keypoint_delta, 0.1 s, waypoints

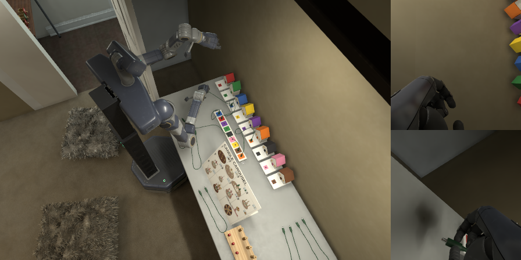R 25 1530 1059, 34 92 16, -11 -13 99, 1, tips 18 35 106, 19 56 108, 7 44 63, -10 41 57, -21 41 52. L 67 1055 1065, 23 76 61, -94 0 35, 12, tips 18 -28 106, 18 -65 107, 7 -44 75, -10 -41 66, -21 -39 59. Base. Camera 1607, -3 89 45, 100 3 0

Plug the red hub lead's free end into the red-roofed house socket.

R509491494529478545524477534t500506497i501493496m500500499r499501500l500500501 L500500500497499501505499498t500501500i500500500m500500499r500500500l500500500 B500500500
